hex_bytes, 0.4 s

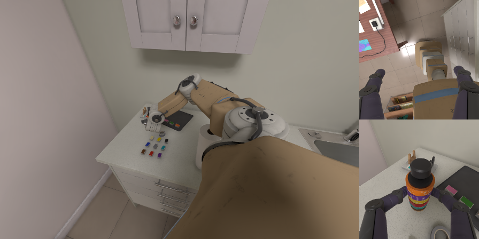R -186 515 648, -26 50 82, 95 1 30, 36, tips 0 -26 145, 0 26 146. L -334 155 -91, 0 100 0, 49 0 87, 126, tips 0 75 146, 0 -74 147. Base. Head -61 38. Camera 611, 0 62 78, 100 0 0

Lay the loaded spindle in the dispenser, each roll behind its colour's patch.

8018057FA800800800D498008008008008008007FE7FB8008008008000008008008008008008008497E9822800800
